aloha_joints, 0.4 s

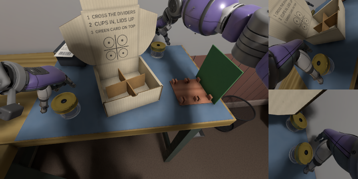R joints 117 26 -94 44 87 -46 -26, 759 -220 94, 25 -30 -92, 77 63 0, 70, tips 15 -11 123, 15 104 124, 6 43 75, -10 40 66. L joints 78 66 -47 139 57 -80 25, 431 192 95, 16 21 -97, -81 59 -1, 68, tips 15 10 124, 16 -102 125, 6 -43 75, -10 -40 66. Torso joints 438. Base. Camera 161 -10 395, 66 -9 -75, -13 -99 0
[1.367, 1.153, -0.815, 2.434, 0.998, -1.395, 0.433, 0.71, 0.015, 0.010, 0.124, 0.016, -0.102, 0.125, 0.006, -0.043, 0.075, -0.010, -0.040, 0.066, 2.040, 0.451, -1.643, 0.775, 1.524, -0.808, -0.457, 0.72, 0.015, -0.011, 0.123, 0.015, 0.104, 0.124, 0.006, 0.043, 0.075, -0.010, 0.040, 0.066, 0.438, 0.000, 0.000, 0.000]

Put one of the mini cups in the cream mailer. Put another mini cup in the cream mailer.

[1.291, 1.162, -0.849, 2.433, 0.908, -1.334, 0.441, 0.59, 0.015, 0.000, 0.125, 0.016, -0.094, 0.126, 0.006, -0.044, 0.075, -0.010, -0.040, 0.066, 1.993, 0.461, -1.643, 0.790, 1.498, -0.765, -0.442, 0.54, 0.016, 0.002, 0.124, 0.015, 0.090, 0.125, 0.006, 0.043, 0.075, -0.010, 0.040, 0.066, 0.438, 0.000, 0.000, 0.000]
